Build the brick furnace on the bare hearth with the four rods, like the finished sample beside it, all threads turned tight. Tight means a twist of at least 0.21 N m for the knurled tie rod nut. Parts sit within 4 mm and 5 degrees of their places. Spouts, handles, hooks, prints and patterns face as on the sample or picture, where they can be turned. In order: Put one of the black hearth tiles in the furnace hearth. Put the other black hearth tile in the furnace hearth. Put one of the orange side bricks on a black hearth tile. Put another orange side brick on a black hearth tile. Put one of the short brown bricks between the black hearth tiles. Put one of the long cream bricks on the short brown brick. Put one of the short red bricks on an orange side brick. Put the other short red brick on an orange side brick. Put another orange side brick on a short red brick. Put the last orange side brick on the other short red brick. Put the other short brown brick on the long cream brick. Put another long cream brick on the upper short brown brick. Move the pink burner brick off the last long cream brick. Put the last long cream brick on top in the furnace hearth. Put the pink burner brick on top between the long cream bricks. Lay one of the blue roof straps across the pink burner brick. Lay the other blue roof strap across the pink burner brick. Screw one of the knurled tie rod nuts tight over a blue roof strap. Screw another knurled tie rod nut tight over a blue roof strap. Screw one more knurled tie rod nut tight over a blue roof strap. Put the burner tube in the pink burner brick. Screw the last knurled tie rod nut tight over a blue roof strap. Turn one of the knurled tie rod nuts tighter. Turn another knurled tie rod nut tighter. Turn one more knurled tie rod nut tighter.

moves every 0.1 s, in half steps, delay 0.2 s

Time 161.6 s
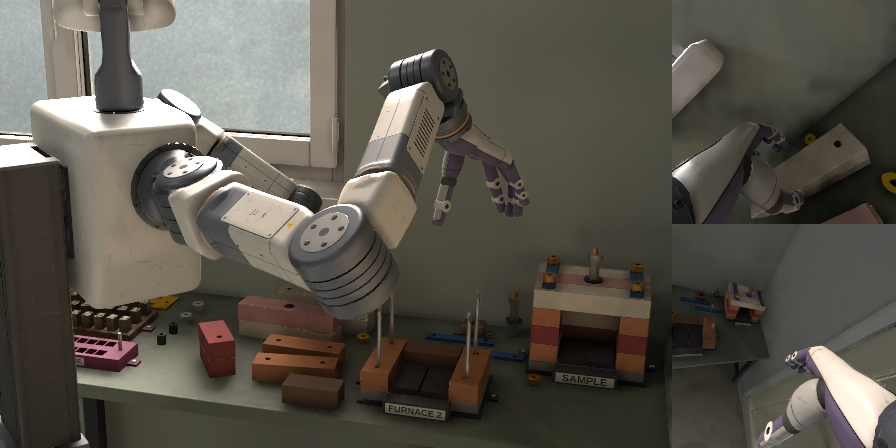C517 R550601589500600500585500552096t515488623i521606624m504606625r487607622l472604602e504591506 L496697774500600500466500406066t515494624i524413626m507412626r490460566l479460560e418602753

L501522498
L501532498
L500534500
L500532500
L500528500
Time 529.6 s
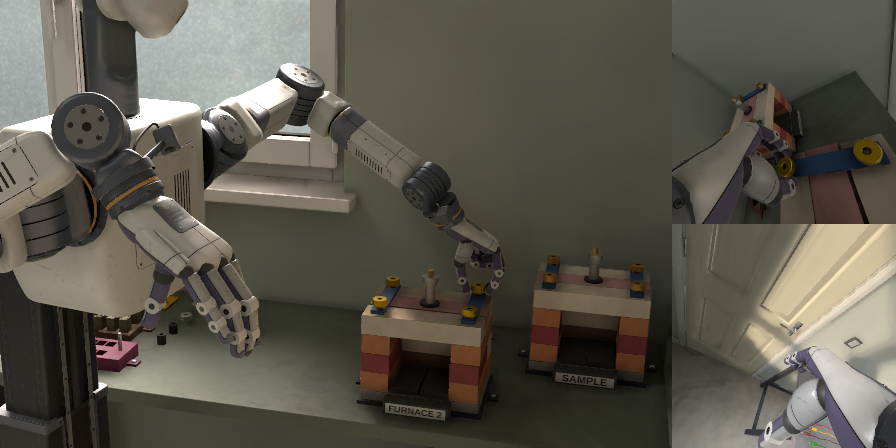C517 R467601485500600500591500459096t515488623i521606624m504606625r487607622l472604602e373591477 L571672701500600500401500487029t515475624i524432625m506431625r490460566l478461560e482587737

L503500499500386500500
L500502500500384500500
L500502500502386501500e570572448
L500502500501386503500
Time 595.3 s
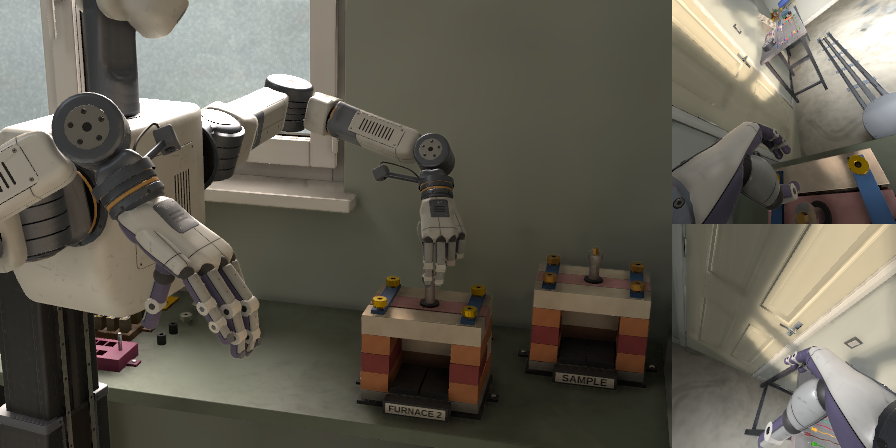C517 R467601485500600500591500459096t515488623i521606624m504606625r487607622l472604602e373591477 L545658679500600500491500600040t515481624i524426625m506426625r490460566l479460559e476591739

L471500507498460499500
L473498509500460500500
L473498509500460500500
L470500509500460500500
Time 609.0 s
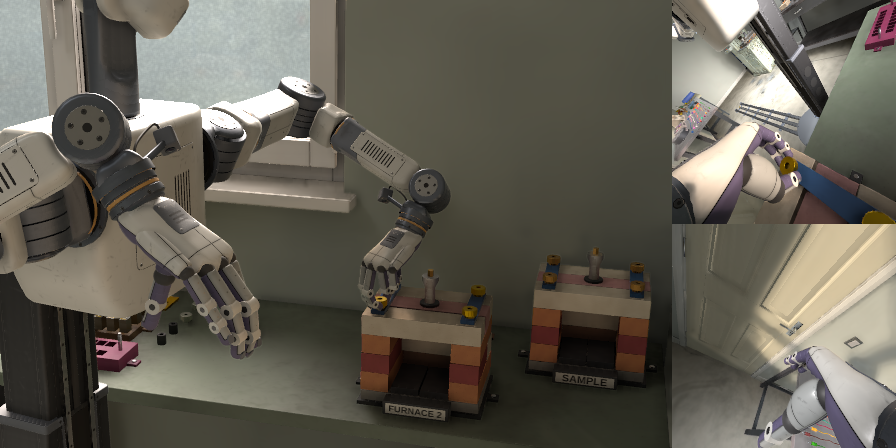C517 R467601484500600500591500459096t515488623i521606624m504606625r487607622l472604602e373591477 L523673685500600500578500563017t522470624i525436625m506440625r489457555l478458551e483593737

L498500503500524500500t489466484m501513493
hold
hold
Lt488467485m501514493
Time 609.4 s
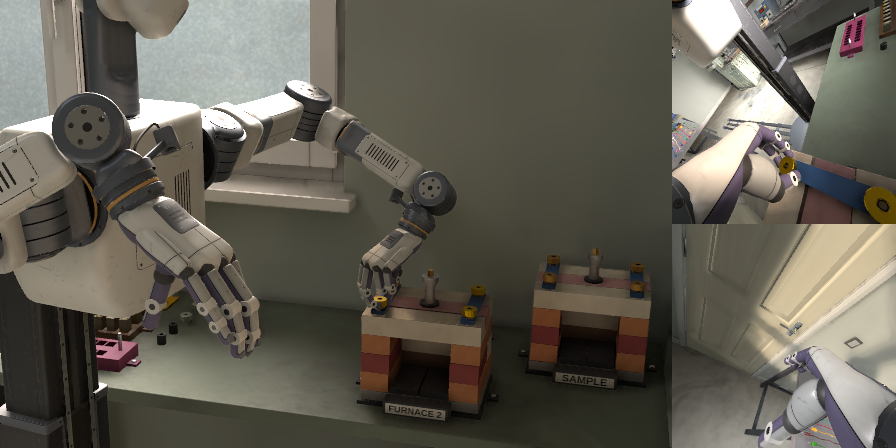C517 R467601485500600500591500459096t515488623i521606624m504606625r487607622l472604602e373591477 L523673685500600500587500548016t522469624i525436625m504440625r489457555l478458551e486595736

hold
L496500502500506500500t487467485
L497500501500516500500
L499500502500526500500
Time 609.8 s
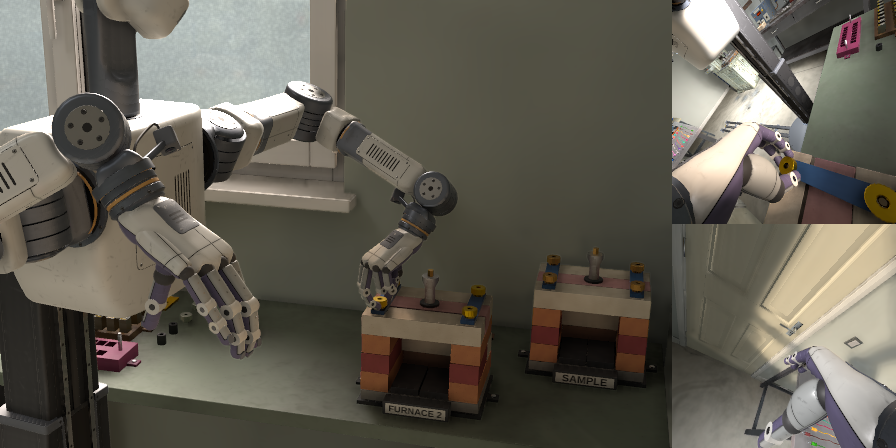C517 R467601485500600500591500459096t515488623i521606624m504606625r487607622l472604602e373591477 L523673685500600500588500547016t522469624i525436625m505440625r489457555l478458551e486595736

L499500502500530500500t486466484i496519493
L498498503502528501500
L496498507502518501500t500469487i495524492m500514494
L502498511501508498500t516483493i495520493m499514493
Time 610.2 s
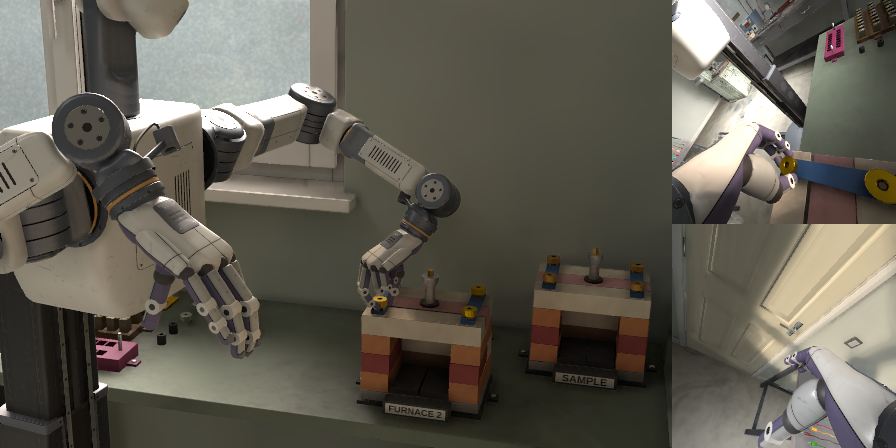C517 R467601484500600500591500459096t515488623i521606624m504606625r487607622l472604602e373591477 L523673684500600499594500535013t509467623i526435625m505442624r489457555l478458551e488596734

Lt515488496
Lt516487495i495516494m500516492
Lt514486494m501517492
L510502507t512493498i498513495m500512494r500501501l500501501
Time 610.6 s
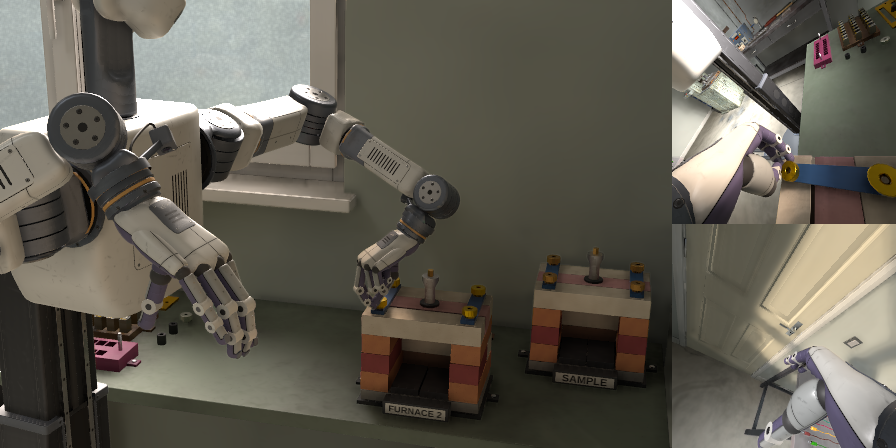C517 R466601484500600500591500459096t515488623i521606624m504606625r487607622l472604602e373591477 L521673684500600500596501527000t502447615i524443625m504443624r489457555l478458551e489596734

Lt509512505i500499498m496500498r500502504l501501504
Lt507530508i501487500m497487500r500501506l501501505
Lt506535509i500485501m499484501r500501506l501502505
Lt508541509i500485501m500487501r500501503l500501503
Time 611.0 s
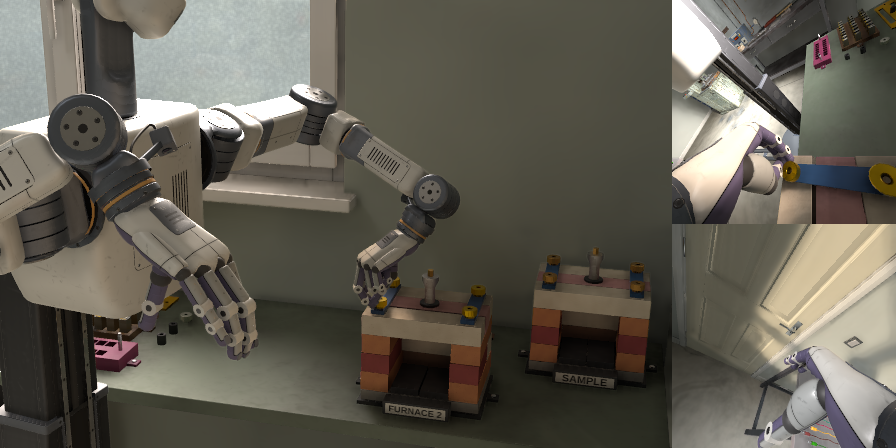C517 R466601484500600500591500459096t515488623i521606624m504606625r487607622l472604602e373591477 L521673684499600500596501526000t504446615i524442625m508442625r490458557l478459552e489596734

Lt509545508i500493500m499493500r500500502
Lt513544506m499498500r500500502l500500502
Lt513521501
Lt503495501r500500502
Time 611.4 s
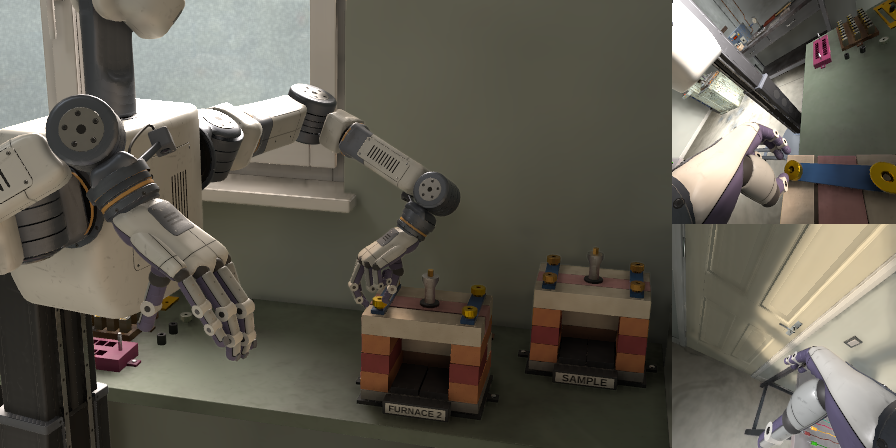C517 R466601484500600500591500459096t515488623i521606624m504606625r487607622l472604602e373591477 L522672684500600500597500526024t505465620i524426625m507427626r490459562l478460557e489596734

Lt498485501l501500501
L498496496t496486500r500501501
Lr500501501
Lt499497500
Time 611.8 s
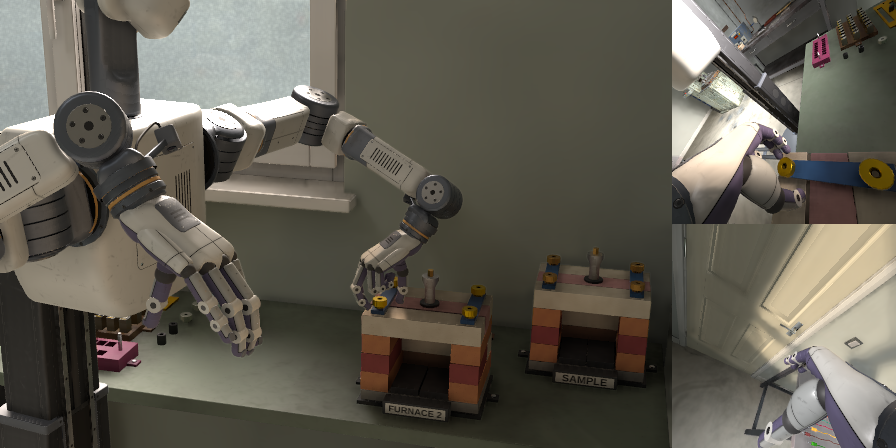C517 R467601485500600500591500459096t515488623i521606624m504606625r487607622l472604602e373591477 L523673685500600500596500527048t517488625i524425625m506426625r490459565l478461559e489596734

hold
hold
L498496499
L498484499
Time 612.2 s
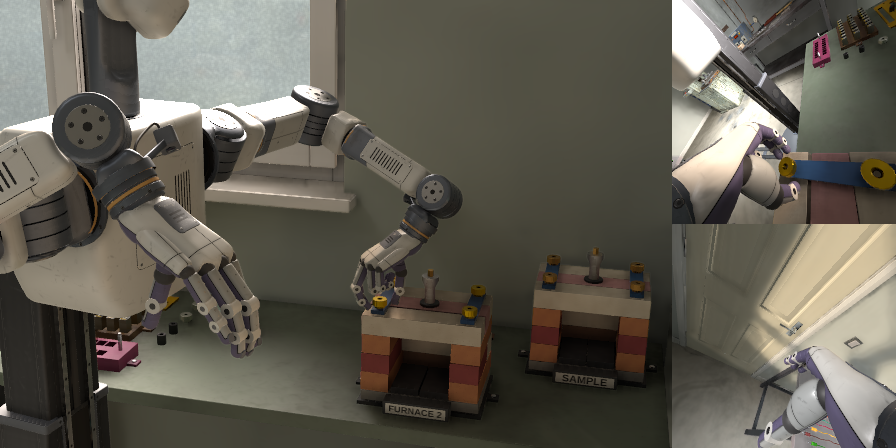C517 R467601485500600500591500459096t515488623i521606624m504606625r487607622l472604602e373591477 L523673685500600500596500527041t515481624i524425625m506426625r490460566l479461559e489596734

L500468500500498500500
L502464504500488500500
L503468509500476500500
L502480511499466502500
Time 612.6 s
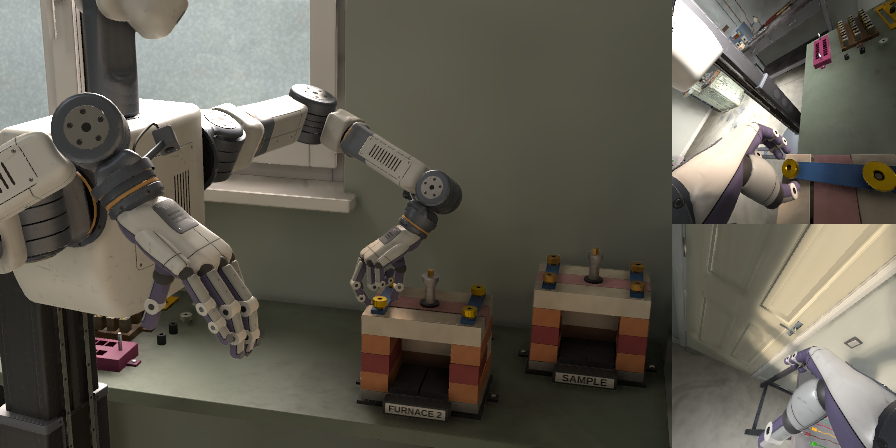C517 R467601485500600500591500459096t515488623i521606624m504606625r487607622l472604602e373591477 L523670685500600500596500528040t515481625i524425625m506426625r490460566l479461559e488596735

L503488514500462500500
L505494515500460500500
L505496515500460500500e468492515
L503498514500460500500e467494514
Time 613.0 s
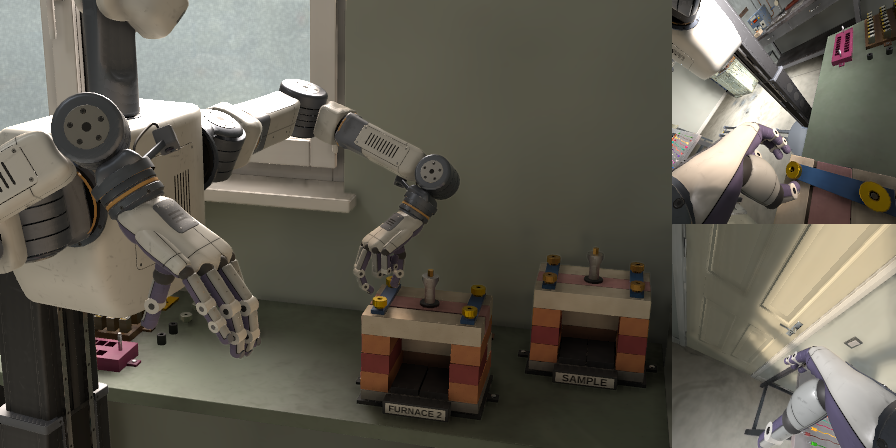C517 R467601485500600500591500459096t515488623i521606624m504606625r487607622l472604602e373591477 L523665687500600500589500546040t515481625i524425625m506426625r490460566l479461559e484593737

L503498514500458500500
L503498514500458500500
L503498517500458500500
L505496515500460500500
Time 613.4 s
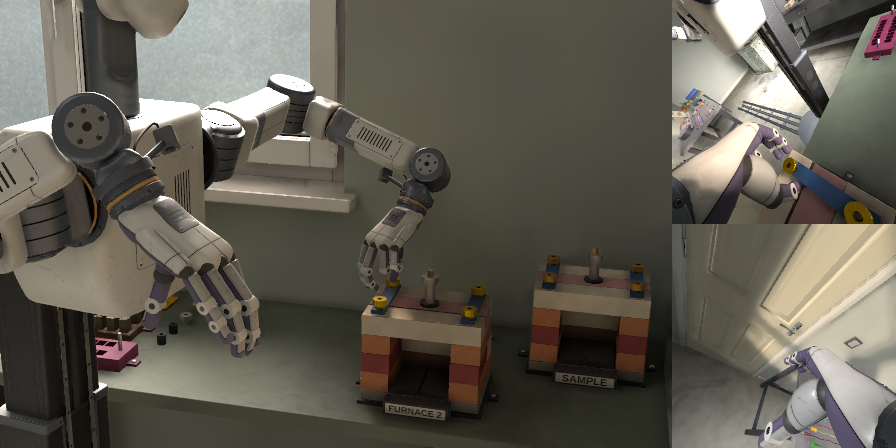C517 R467601485500600500591500459096t515488623i521606624m504606625r487607622l472604602e373591477 L524665690500600500572500569040t515481625i524425625m506426625r490460566l479461559e477591739

L505496515500460500500
L503498514500460500500
L503498514498458499500
L503498514498458499500
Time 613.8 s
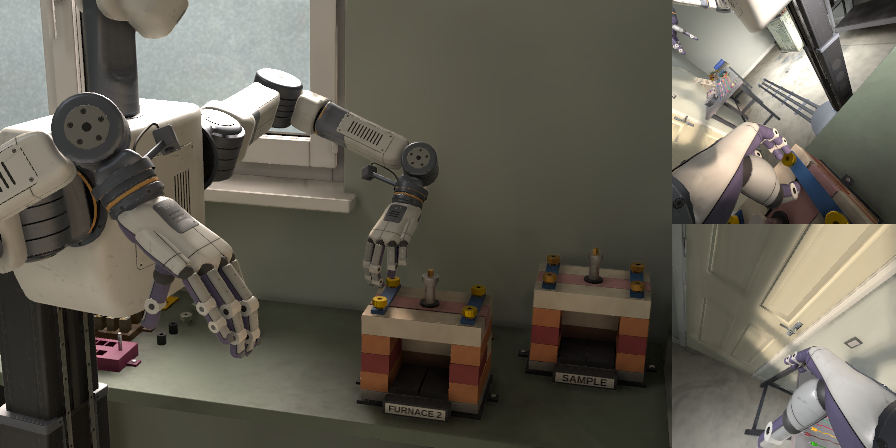C517 R467601485500600500591500459096t515488623i521606624m504606625r487607622l472604602e373591477 L525664693500600500553500585040t515481625i524425625m506426625r490460566l479461559e471589741

L503496514500460500500
L503496514500460500500
L505498515500460500500
L505498515500458500500e462492504
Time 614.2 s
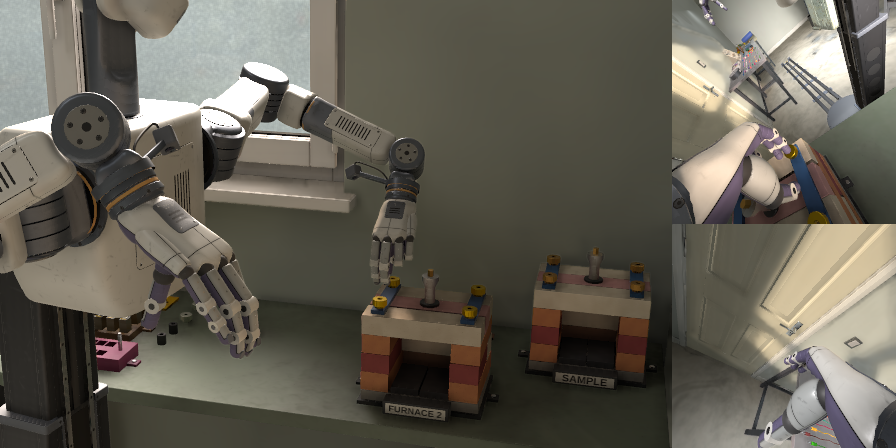C517 R467601485500600500591500459096t515488623i521606624m504606625r487607622l472604602e373591477 L526664696500600500523500597040t515481625i524425625m506426625r490460566l479461559e464586742

L503498514501458498500e462496504
L503498514501460498500e463492502
L505496515500460500500
L503498514500460500500
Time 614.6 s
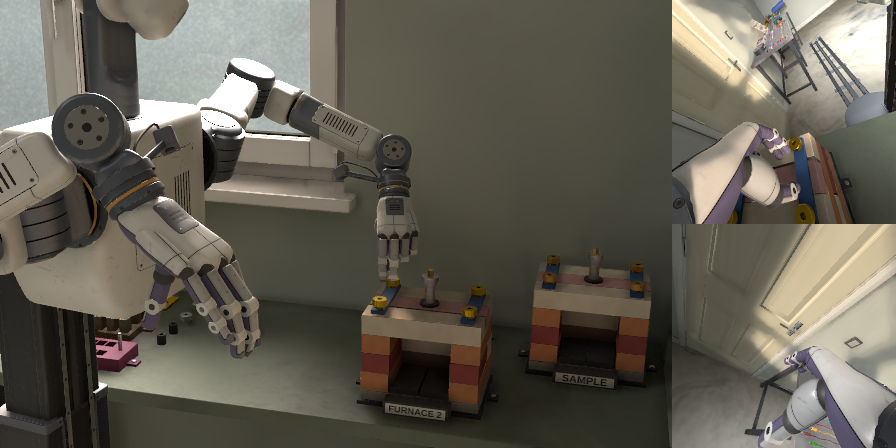C517 R467601485500600500591500459096t515488623i521606624m504606625r487607622l472604602e373591477 L527663699500600500494500600040t515481625i524425625m506426625r490460566l479461559e457585743

L506496513500458500500
L503498514500460500500
L503498514500460500500
L503498514501460498500
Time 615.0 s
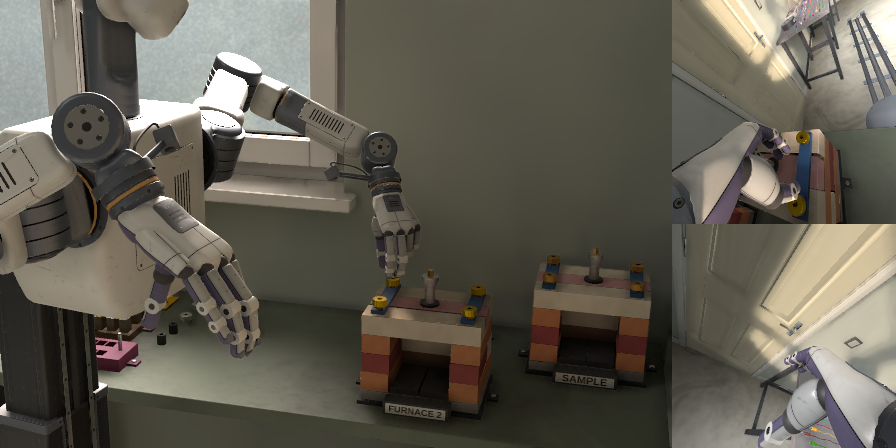C517 R467601485500600500591500459096t515488623i521606624m504606625r487607622l472604602e373591477 L527663702500600500467500594040t515481625i524425625m506426625r490460566l479461559e451582743

L505496515501458498500
L505496515500458500500
L506498513500458500500
L504498512500460500500
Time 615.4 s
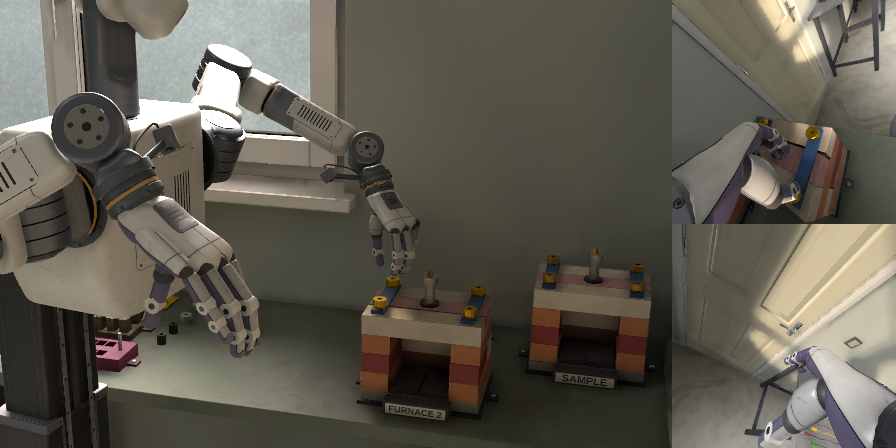C517 R467601485500600500591500459096t515488623i521606624m504606625r487607622l472604602e373591477 L528662704500600500442500581040t515481625i524425625m506426625r490460566l479461559e446577742

L503498514500460500500
L503496514498460499500
L505498515501460498500
L505498515501458498500
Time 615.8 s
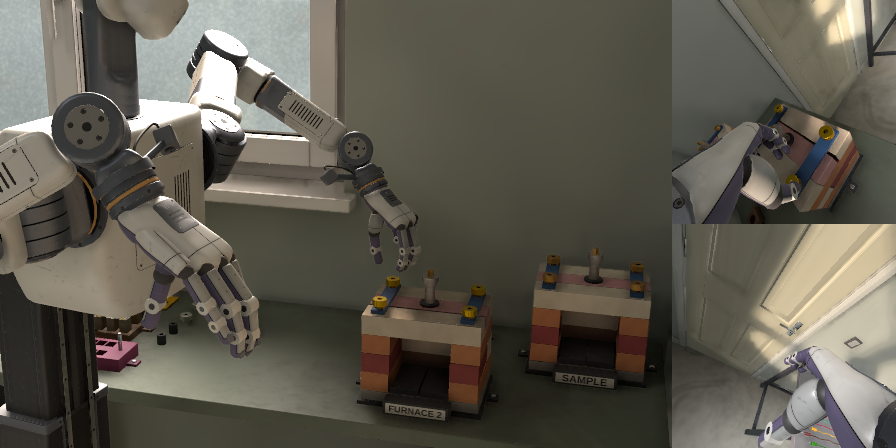C517 R467601485500600500591500459096t515488623i521606624m504606625r487607622l472604602e373591477 L529662707499600500421500561040t515481625i524425625m506426625r490460566l479461559e444570740

L505498515500458500500
L504498512500460500500
L505498511500462500500
L502508508500470500500
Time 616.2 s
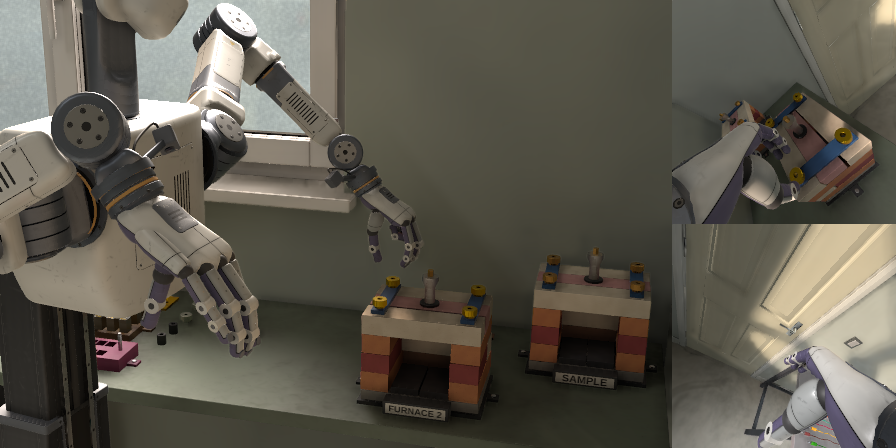C517 R467601485500600500591500459096t515488623i521606624m504606625r487607622l472604602e373591477 L530661710500600500407500536040t515481625i524425625m506426625r490460566l479461559e451556735

L501520506500482500500
L499520504
hold
hold
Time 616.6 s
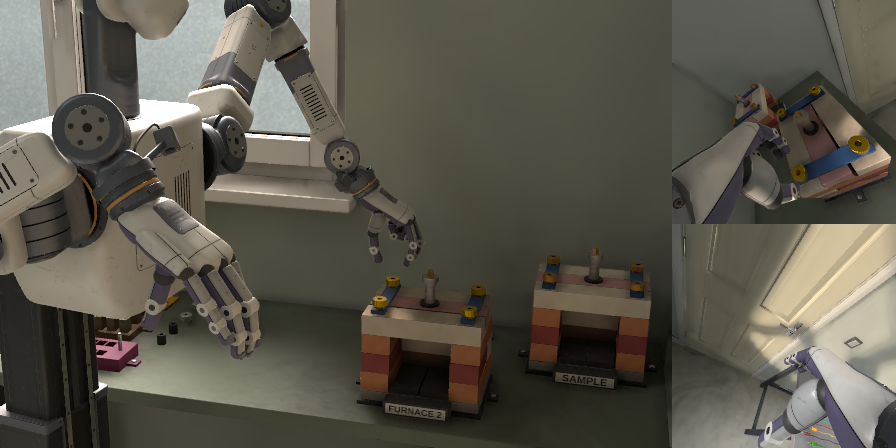C517 R467601484500600500591500459096t515488623i521606624m504606625r487607622l472604602e373591477 L530662712500600500402500517040t515481625i524425625m506426625r490460566l479461559e467543725

hold
hold
hold
L500486500
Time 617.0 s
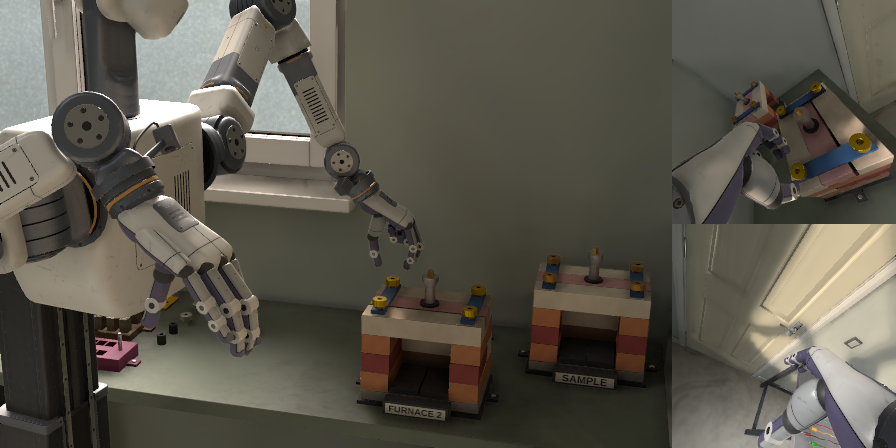C517 R467601485500600500591500459096t515488623i521606624m504606625r487607622l472604602e373591477 L530664712500600500401500516040t515481625i524425625m506426625r490460566l479461559e468544725

L500468500
L499444502
L498428499
L498420499
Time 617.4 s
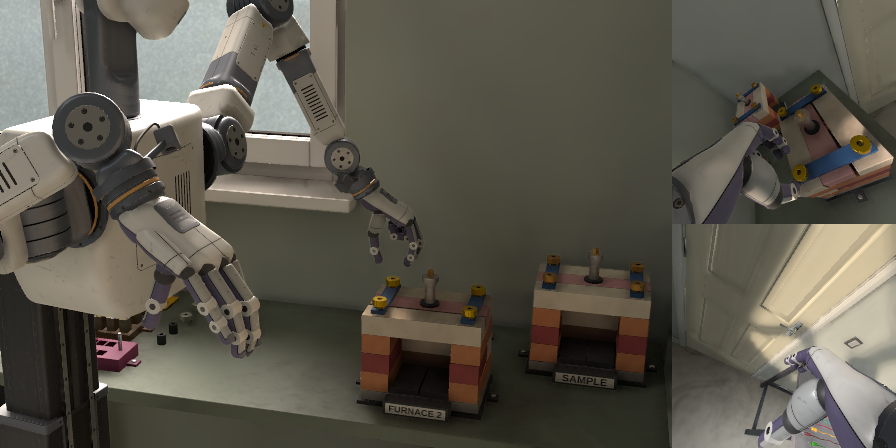C517 R467601485500600500591500459096t515488623i521606624m504606625r487607622l472604602e373591477 L530661712500600500401500516040t515481625i524425625m506426625r490460566l479461559e466542724

L498426499e430484494
L500442500e448490495
L502462501e467494495
L502482501e481500500
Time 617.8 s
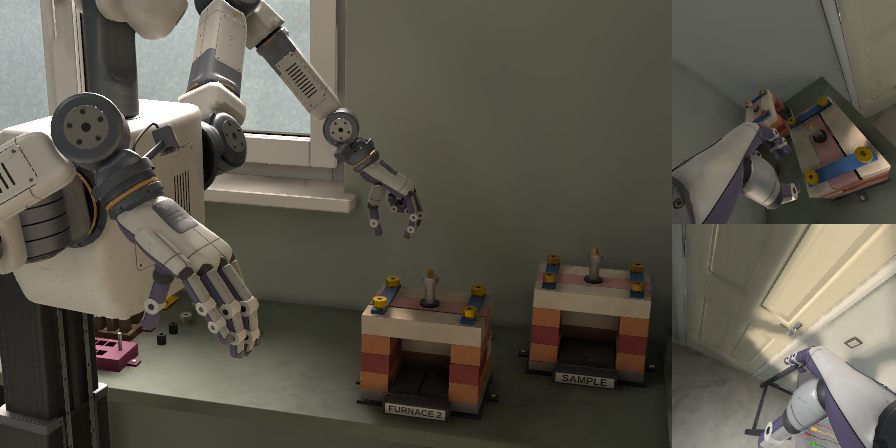C517 R467601485500600500591500459096t515488623i521606624m504606625r487607622l472604602e373591477 L530646712500600500401500516040t515481625i524425625m506426625r490460566l479461559e451538723

Le493502500
L500498500
hold
hold
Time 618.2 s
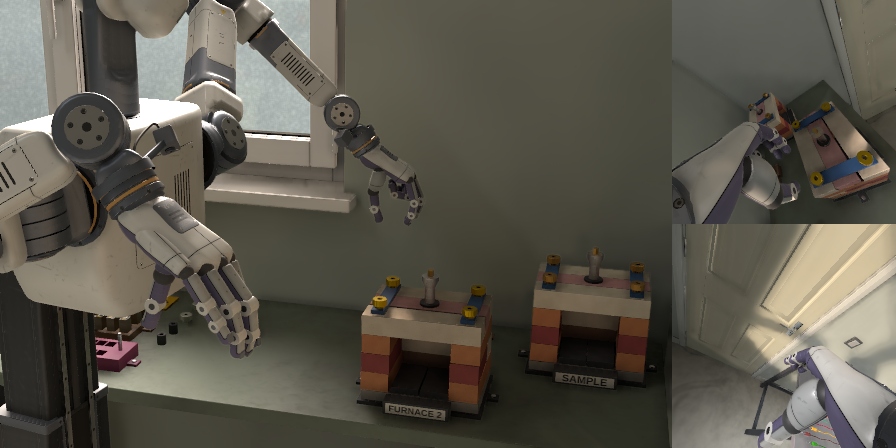C517 R467601485500600500591500459096t515488623i521606624m504606625r487607622l472604602e373591477 L530641712500600500401500516040t515481625i524425625m506426625r490460566l479461559e446538722

L501502498
L501504496497500501500
L502510487494502501500e499518516
L503518478491506503500e499534528
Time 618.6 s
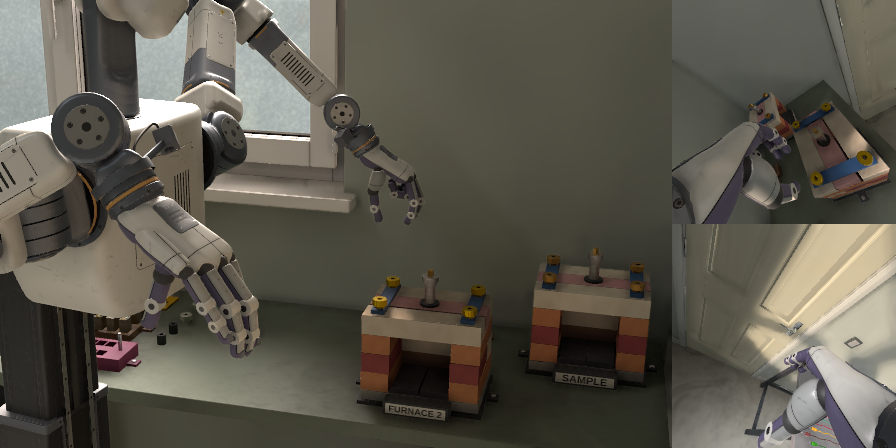C517 R467601485500600500591500459096t515488623i521606624m504606625r487607622l472604602e373591477 L530641712500600500401500516040t515481625i524425625m506426625r490460566l479461559e446538722

L504526469489508505500e500548536
L507530459487510506500e502560544
L512532448485514505500e507572548
L516534439485516505500e513584549
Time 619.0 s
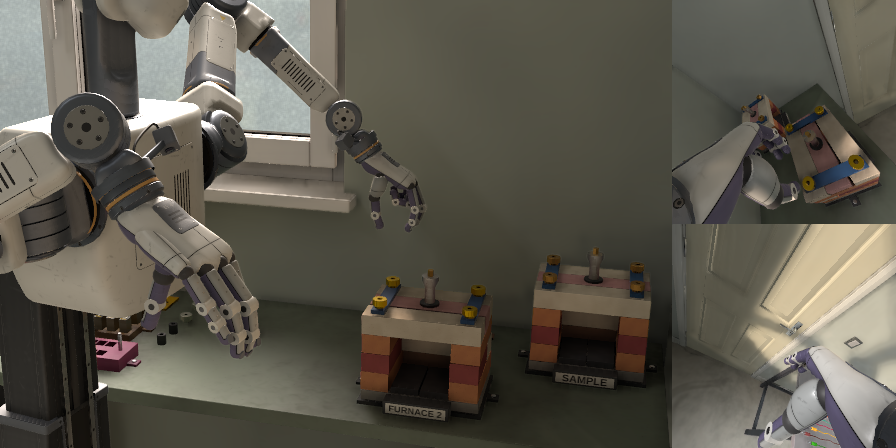C517 R467601485500600500591500459096t515488623i521606624m504606625r487607622l472604602e373591477 L530644708498600495402499519040t515481625i524425625m506426625r490460566l479461559e446544727

L522532430488518504500e523594546
L530526424492520502500e535600542
L542520418494520498500e549604535
L550512413498518496500e560600525
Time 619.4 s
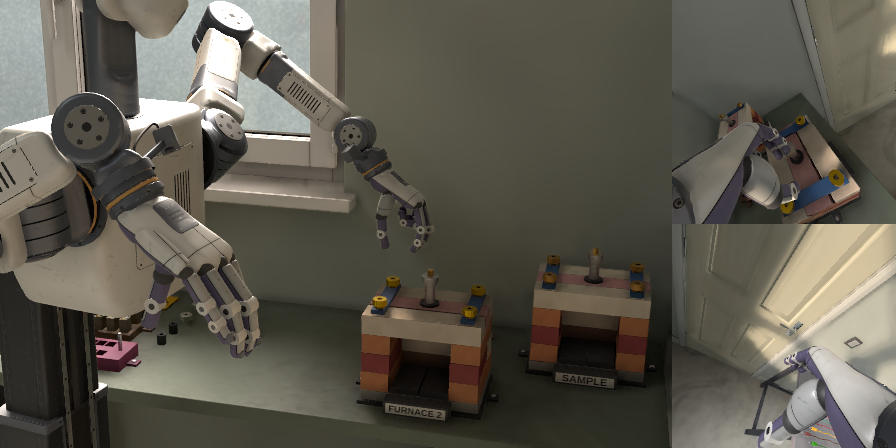C517 R467601485500600500591500459096t515488623i521606624m504606625r487607622l472604602e373591477 L533650696494599485405498530040t515481625i524425625m506426625r490460566l479461559e449560737

L555506412501514498500e575596513
L556502410503508502500e591590500
L559498414507498507500e599580491
L559492421510490507500e606562476
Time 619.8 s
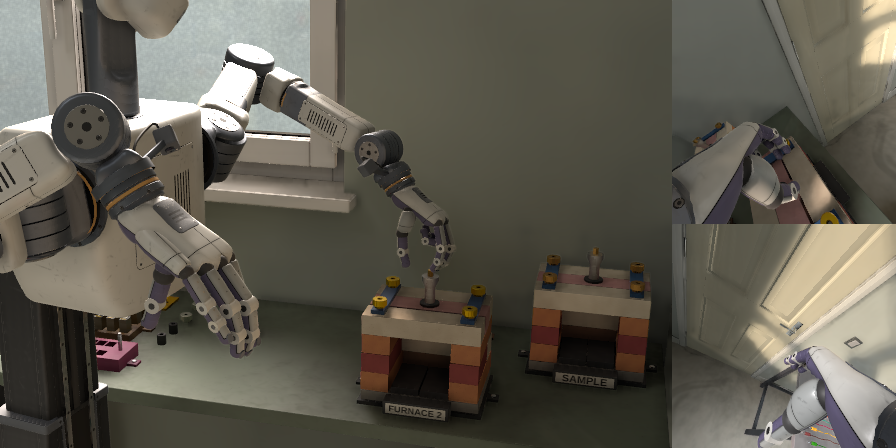C517 R467601485500600500591500459096t515488623i521606624m504606625r487607622l472604602e373591477 L541653681493598484409500540040t515481625i524425625m506426625r490460566l479461559e460580742

L559482429512484503500e603540467
L557472435513480499500
L556460441513480494500
Re500500500 L553454449513480492500e579506456
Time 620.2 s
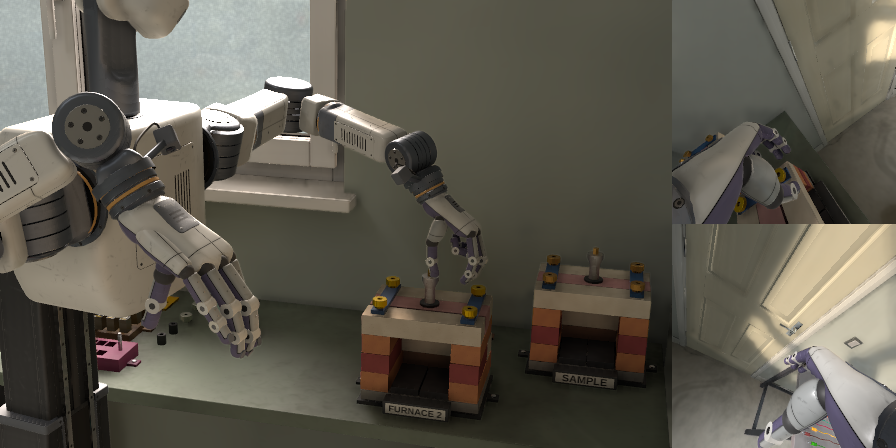C517 R467601485500600500591500459096t515488623i521606624m504606625r487607622l472604602e373591477 L554652663489599490407494537040t515481625i524425625m506426625r490460566l479461559e480593738

L545454457511480490500e567496460
L538458468509482489500e551490466
L527468477507486490500e538492472
Re497500501 L517476485503492492500e524492482
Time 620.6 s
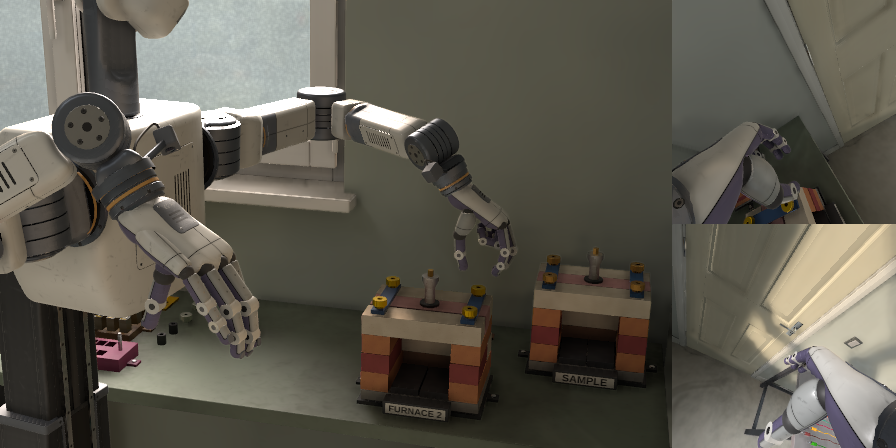C517 R467601485500600500591500459096t515488623i521606624m504606625r487607622l472604602e373591477 L565643653495600497403496523040t515481625i524425625m506426625r490460566l479461559e496594730

L508486491501496496500
hold
hold
hold
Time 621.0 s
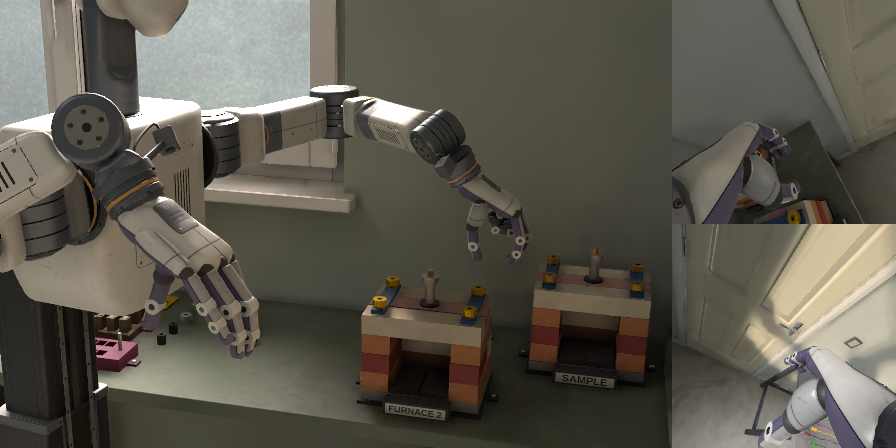C517 R467601485500600500591500459096t515488623i521606624m504606625r487607622l472604602e373591477 L569638650500600500401500516040t515481625i524425625m506426625r490460566l479461559e502593726

L488506518t500497499i500501500m500502499
L475512538t501490498i499504499m500505498r500500499l500500499
L459518566t500496500i500501500m500502500r501500500l500501500
L447522585t501491498i499505499m500504499r500500498l500500499
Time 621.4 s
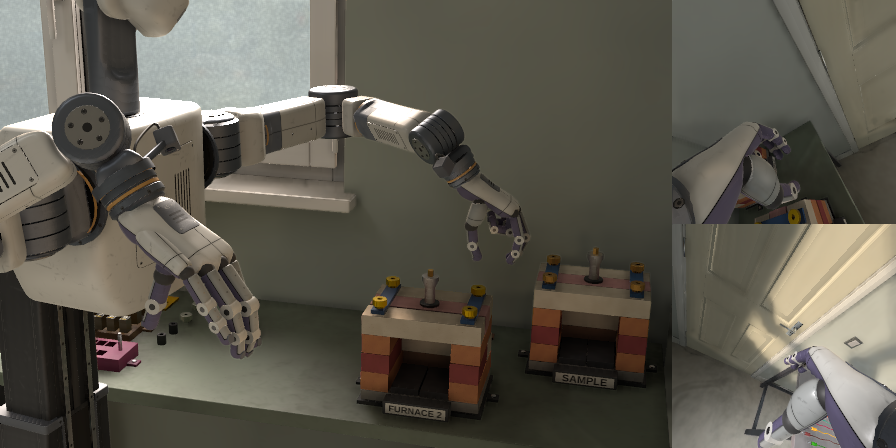C517 R467601485500600500591500459096t515488623i521606624m504606625r487607622l472604602e373591477 L569639650500600500401500516040t515480624i524425625m506426625r490460566l479461559e501593727

L441526598t499504501i500500501m500498501r500500501l500500501e389508556
L438528598e383508550
Re504502498 L438528598e377510541
L439526596e375506530
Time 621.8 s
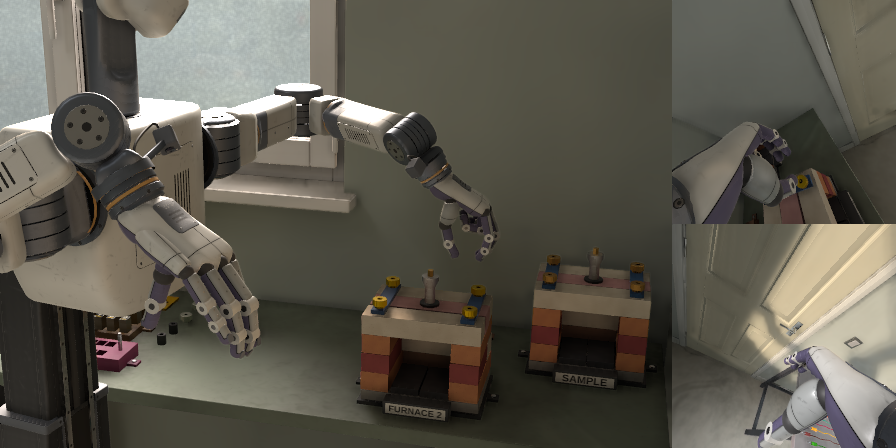C517 R467601485500600500591500459096t515488623i521606624m504606625r487607622l472604602e373591477 L559643666500600500401500516028t516472623i523429625m506430624r490460565l478461559e484594737

L440528599t500501500e377502520
L439530601e378496511
L440534599e384496503
L441538593e393494495
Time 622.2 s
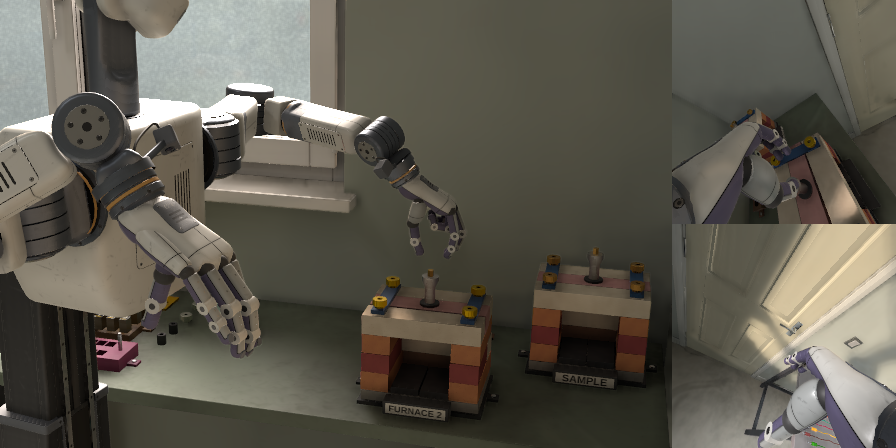C517 R467601485500600500591500459096t515488623i521606624m504606625r487607622l472604602e373591477 L545649688500600500401500516036t515478624i523428626m506427625r490460566l478461560e459595743

L444546590e406492491
L452548581e424494488
L468546556
L484538528
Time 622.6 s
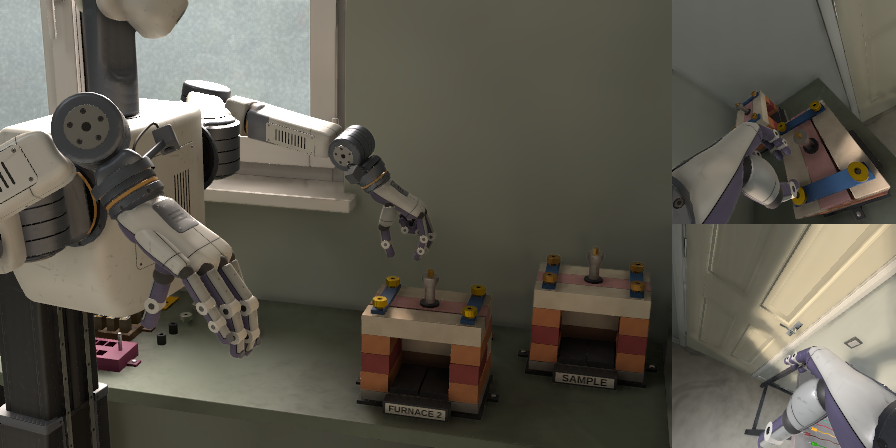C517 R467601485500600500591500459096t515488623i521606624m504606625r487607622l472604602e373591477 L534657706500600500401500516036t515478624i523428626m506427625r490460566l478461560e437594743

L495522508
L499510502
hold
hold
